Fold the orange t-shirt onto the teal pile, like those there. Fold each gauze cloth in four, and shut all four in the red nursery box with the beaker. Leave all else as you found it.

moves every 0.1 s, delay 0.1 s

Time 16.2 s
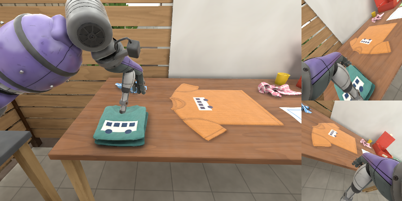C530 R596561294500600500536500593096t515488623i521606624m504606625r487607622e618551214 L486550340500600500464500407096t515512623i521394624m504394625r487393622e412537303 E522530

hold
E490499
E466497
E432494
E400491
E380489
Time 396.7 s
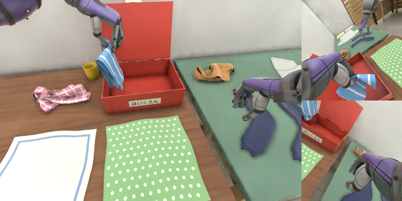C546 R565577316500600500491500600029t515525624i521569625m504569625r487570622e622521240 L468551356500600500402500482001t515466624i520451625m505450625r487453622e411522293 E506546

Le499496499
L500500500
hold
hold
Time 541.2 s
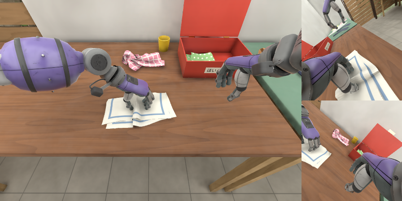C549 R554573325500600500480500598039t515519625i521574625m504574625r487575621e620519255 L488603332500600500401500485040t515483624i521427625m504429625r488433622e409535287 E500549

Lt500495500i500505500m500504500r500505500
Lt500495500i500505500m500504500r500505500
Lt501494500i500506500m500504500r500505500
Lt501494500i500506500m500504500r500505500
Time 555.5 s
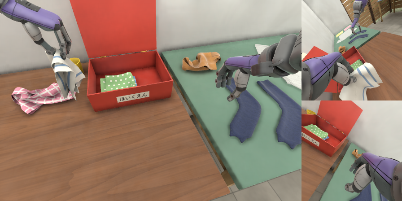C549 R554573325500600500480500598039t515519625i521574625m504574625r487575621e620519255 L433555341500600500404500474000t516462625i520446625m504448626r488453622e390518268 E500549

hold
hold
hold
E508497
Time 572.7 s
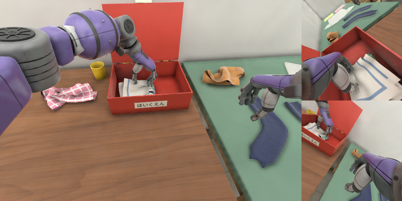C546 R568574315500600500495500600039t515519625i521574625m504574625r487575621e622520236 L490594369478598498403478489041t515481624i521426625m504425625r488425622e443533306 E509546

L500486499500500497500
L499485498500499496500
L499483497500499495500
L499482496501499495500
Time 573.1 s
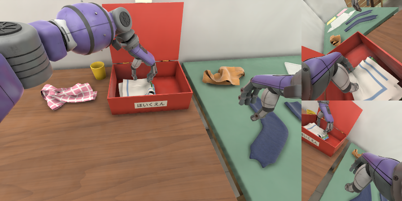C546 R568574315500600500495500600039t515519625i521574625m504574625r487575621e622520236 L490589369483599498402483488040t515481624i521426625m504426625r488425622e439531306 E509546

L499482495501499495500e483489496
L498480495501498494500
L498479494500498493500
L498480494500498493500
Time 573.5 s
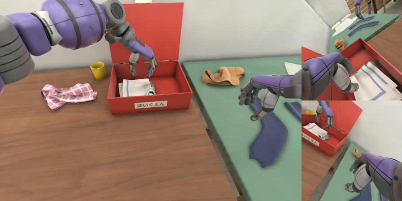C546 R568575315500600500495500600039t515519625i521574625m504574625r487575621e622520236 L490582367490599499401490487040t515481624i521426625m504426625r488425622e432527304 E509546

L498483495501498494500
L498487497501499496500
L499493498500500498500
L500498499499500499500
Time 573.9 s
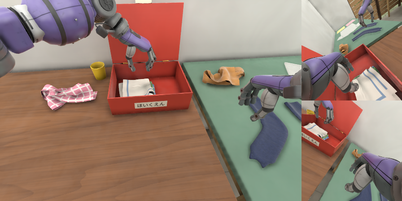C546 R568575315500600500495500600039t515519625i521574625m504574625r487575621e622520236 L489574365499600501401499484040t515481624i521426625m504426625r488425622e425525302 E509546

hold
hold
R498500502t500504500i500497500m500497500r500498500 L495497498500497500500t500497500i500503500m500503500r500503500
R495499504t500506500i500495500m500495500r500495500 L490493495500494500500t500495500i500505500m500505500r500505500
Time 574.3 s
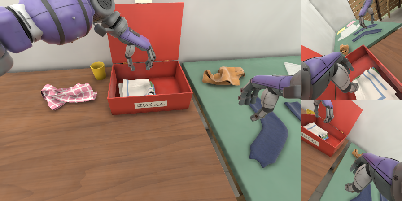C546 R568575315500600500495500600039t515519625i521574625m504574625r487575621e622520236 L489573365500600500401500483040t515481624i521426625m504426625r488425622e425526302 E509546

R492498507i500495500m500495500 L483489492500490500500m500505500r500505500
R489498508i500498500m500499500r500496500 L479486489500487500500t500496500i500503500
R489498508t501508498i500496499m500498499 L478486488500485500500t500497500i500502500r500502500
R489498507t500501500i500499500m500499500 L482488487500485500500t500499500m500501500
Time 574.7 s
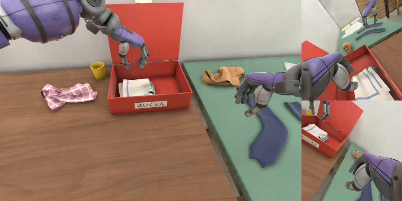C546 R565574318500600500495500600029t515525625i521569625m504569625r487570621e621519240 L483569361500600500404500470031t515476624i521431625m504431625r488430622e416523298 E509546

R489498506t500499500 L488493486500485500500t500498500i500502500m500502500e477487483
R489498504 L493497486500485500500t500499500i501500500m500501500
R489498503 L496499486500485500500i500499500
R490497503 L497499486500485499500i500499500m500499500
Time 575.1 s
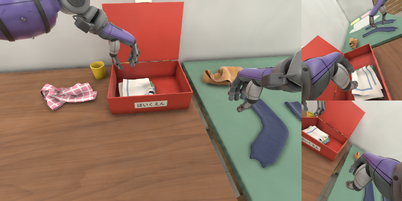C546 R560573320500600500495500600027t515526624i521568625m504568625r487569621e619518245 L478565356500600500413500450027t515474624i521433625m504432625r488431622e406517291 E509546

R490498502 L497501486499485499500
R490498502 L497501486499485500500
R490498502 L498501486500485500500
R491498502500501500500e494493509 L498501487500485500500
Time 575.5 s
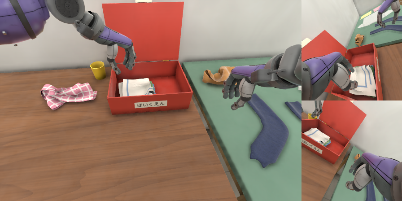C546 R556572321500600500495500600028t515526624i521568625m504568625r487569621e617516249 L476565350500600500426500433028t515474624i521431625m504432625r488431622e401515286 E509546

R490497501 L498502487500484500500
R491497500 L499502487500484500500
R491498500 L499504487499484500500
R491497500 L500504487499485500500e500494498
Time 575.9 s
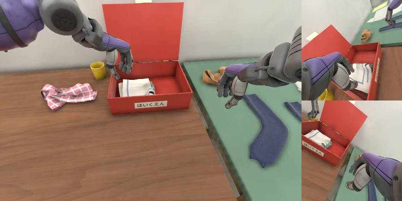C546 R552571321500600500496500600028t515526624i521568625m504568625r487569621e615515252 L476567344500600501443501418028t515474624i521431625m504431625r488431622e398513284 E509546

R491497499 L501505488500485500500
R492497498 L502505489500485500500
R494498499 L502504491500487500500
R496498499 L501503494500491500500
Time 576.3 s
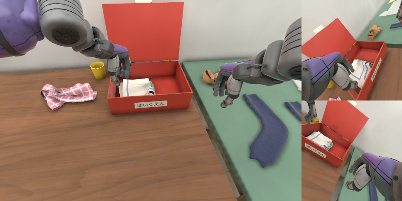C546 R548570321500600500496500600028t515526624i521568625m504568625r487569621e613513255 L476568339500600500462501408028t515474624i521431625m504431625r488431622e399512283 E509546

L501502497
hold
hold
hold
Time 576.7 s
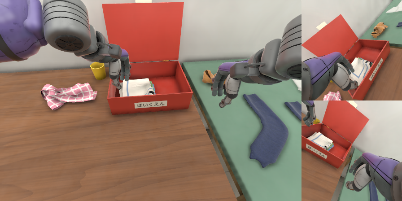C546 R547569320500600500496500600028t515526624i521568625m504568625r487569621e613513255 L476569338500600501469501405028t515474624i521431625m504431625r488431622e399511284 E509546

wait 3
R499500500
hold
L500500500500499500500
hold
hold
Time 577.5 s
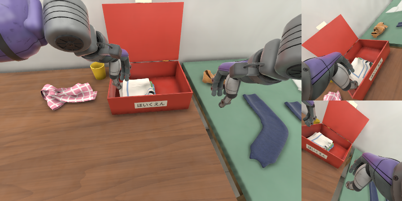C546 R547569320500600500496500600028t515526624i521568625m504568625r487569621e612513255 L476569338500600500470501405028t515474624i521431625m504431625r488431622e399511284 E509546

B499503502
B499507504
B498512507
R499500500 B498517510
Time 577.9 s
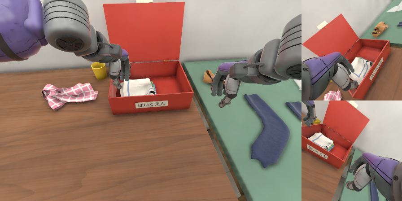C546 R547569321500600500496500600028t515526624i521568625m504568625r487569621e612513255 L476569338500600501470501405028t515474624i521431625m504431625r488431622e399511284 E509546

B497521513
B496525516
B495529518
B494532520
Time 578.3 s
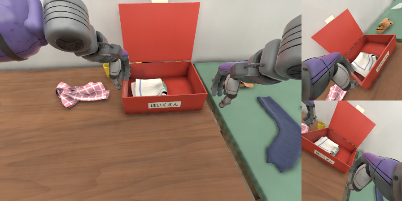C546 R547569320500600500496500600028t515526624i521568625m504568625r487569621e612513255 L476569338500600500470500405028t515474624i521431625m504431625r488431622e399511284 E509546

B494535521
B494537522
B494538523
B493539525
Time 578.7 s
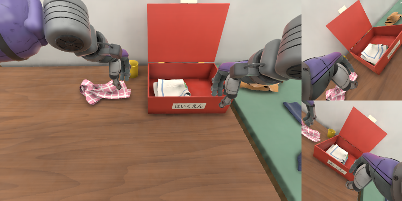C546 R547569320500600500496500600028t515526624i521568625m504568625r487569621e610513256 L476569338500600501470501405028t515474624i521431625m504431625r488431622e397511283 E509546

B493539524
B493538523
B494537523
B494534522
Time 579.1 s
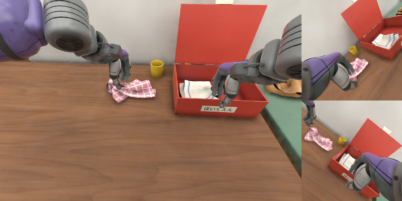C546 R547569320500600500496500600028t515526624i521568625m504568625r487569621e613513255 L476569338500600501470501405028t515474624i521431625m504431625r488431622e399511284 E509546

B495533521
B495529518
B496526516
B496522513
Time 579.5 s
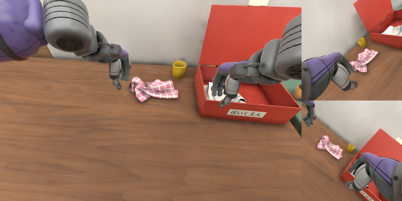C546 R547569320500600500496500600028t515526624i521568625m504568625r487569621e613513255 L476569338501600500470501405028t515474624i521431625m504431625r488431622e400511284 E509546

B497518511
B498513508
B499508505
hold
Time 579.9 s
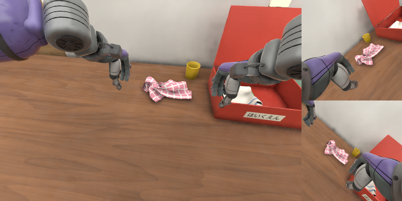C546 R547569320500600500496500600028t515526624i521568625m504568625r487569621e613513255 L476569338500600501470501405028t515474624i521431625m504431625r488431622e400511284 E509546

hold
hold
E493498
E477493
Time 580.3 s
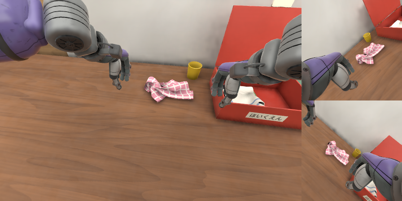C546 R547569320500600500496500600028t515526624i521568625m504568625r487569621e612513255 L476569338500600500470501405028t515474624i521431625m504431625r488431622e399511284 E509546

E464488
E465488
hold
hold
